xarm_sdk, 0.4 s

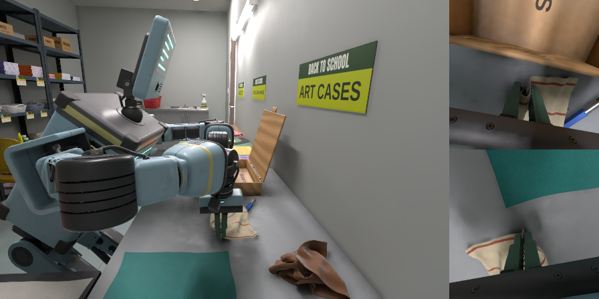R 472 -216 24, 1 6 -100, -99 -10 -1, 4. L 449 4 23, 0 -2 -100, 99 10 0, 14. Base. Camera 495 -791 398, -3 97 -23, 100 3 2
right.set_servo_cartesian([472.3, -216.4, 24.2, -179.3, 3.2, -84.2])
right.set_gripper_position(31)
left.set_servo_cartesian([448.9, 4.1, 22.9, -180.0, 1.3, 95.8])
left.set_gripper_position(112)
base.move(0.0, 0.0, 0.0)

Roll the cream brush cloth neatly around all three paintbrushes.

right.set_servo_cartesian([469.7, -216.2, 20.4, -179.4, 3.4, -84.2])
right.set_gripper_position(224)
left.set_servo_cartesian([447.1, 3.1, 19.6, -180.3, 1.7, 95.8])
left.set_gripper_position(228)
base.move(-0.1, -0.1, 0.0)
